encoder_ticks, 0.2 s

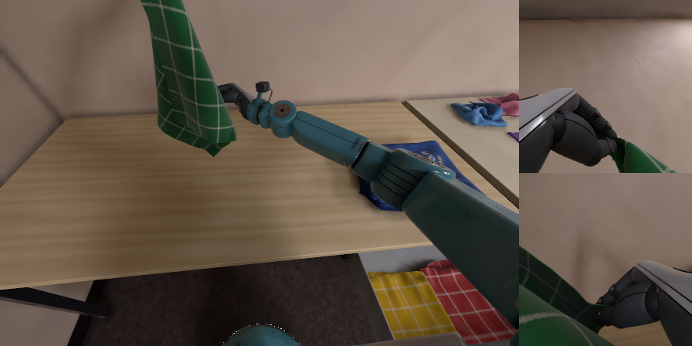R joints 74 15 -70 67 132 -6 21, 664 88 1073, 1 100 0, 100 -1 0, 0, tips 16 42 126, 22 51 126, 4 48 125. L joints 106 41 -53 85 90 -39 2, 619 122 1381, 57 -58 -57, -40 41 -82, 0, tips 13 -42 123, 19 -54 125, 4 -53 124. Torso joints 277. Base. Head -6 49. Camera 158 -8 1330, 66 -7 -75, -10 -99 0
2890,2216,1257,2805,3548,1977,2287,0,16,42,126,22,51,126,4,48,125,3249,2516,1441,3019,3075,1599,2071,0,13,-42,123,19,-54,125,4,-53,124,277,0,0,2048,1983,2602

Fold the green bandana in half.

2891,2217,1256,2805,3549,1978,2288,0,19,74,111,19,29,115,5,39,121,3249,2516,1441,3019,3075,1599,2072,0,18,-64,112,20,-37,117,5,-46,121,277,0,0,2048,1982,2602
